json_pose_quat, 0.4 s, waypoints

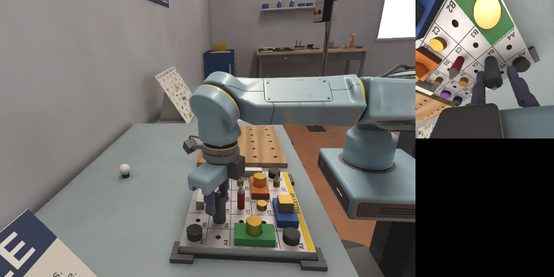R 522 403 58, 0 0 -100, 47 88 0, 36. Base. Camera 489 820 359, 13 -92 -38, -99 -12 -5
{"arm": {"position": [0.522, 0.403, 0.058], "rotation": [0.001, -0.240, -0.971, -0.001], "gripper": 0.036}, "base": [0.000, 0.000, 0.000]}

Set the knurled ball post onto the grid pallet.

{"arm": {"position": [0.522, 0.402, 0.058], "rotation": [0.002, -0.230, -0.973, -0.003]}}
